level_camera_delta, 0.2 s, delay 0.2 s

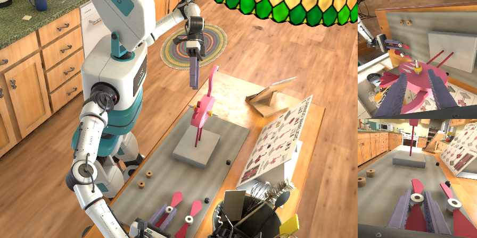R 61 1106 757, 44 24 87, 89 0 -45, 27. L 137 856 1186, 3 67 -74, 29 71 64, 45. Base. Camera 1148, 6 66 75, 100 -9 0

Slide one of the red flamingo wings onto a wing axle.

R500498500500500500473 L500500500 B500500500
